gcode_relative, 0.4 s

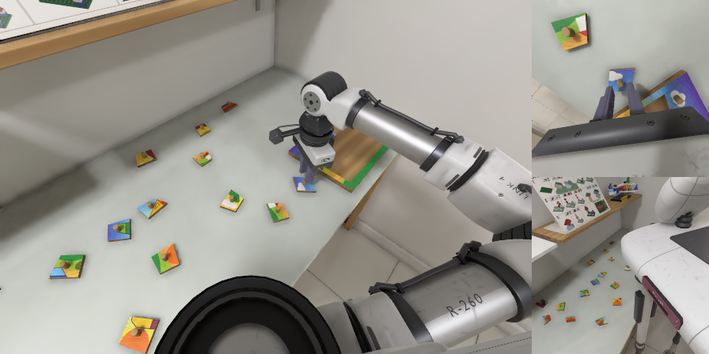R 605 -185 52, 1 0 -100, 99 16 1, 23. Base. Camera 245 -14 507, 62 -11 -77, -18 -98 0

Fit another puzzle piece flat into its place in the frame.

G91 G1 X-0.3 Y0.4 Z-5.4
